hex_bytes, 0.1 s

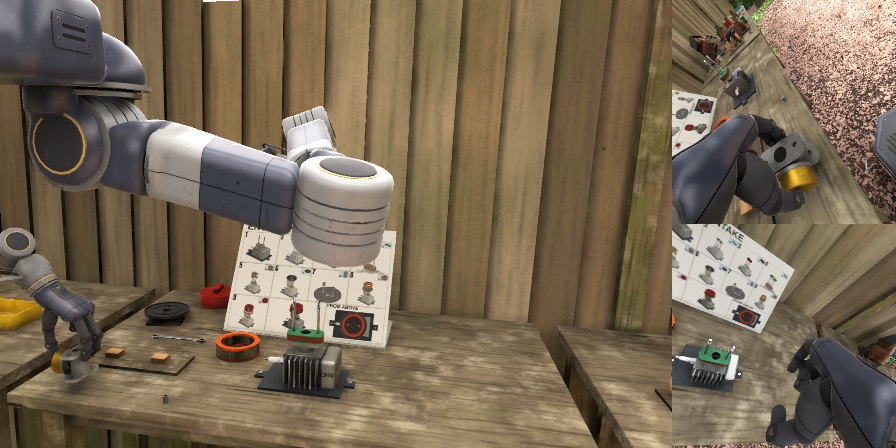R 5 220 910, 0 100 0, 51 0 86, 28, tips 16 17 107, 16 77 107, 6 43 74, -10 40 66, -22 39 60. L -511 462 986, 6 100 -1, -98 6 17, 57, tips 15 -9 124, 24 -81 125, 6 -81 125, -10 -40 59, -21 -40 54. Base. Camera 533, 1 18 98, 100 -3 0

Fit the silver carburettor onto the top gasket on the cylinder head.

800800800800800800B338008008008008008008008008008008008008008008008027F476F7FF7F8779901800800800800800800800800800800800800800800800800800800
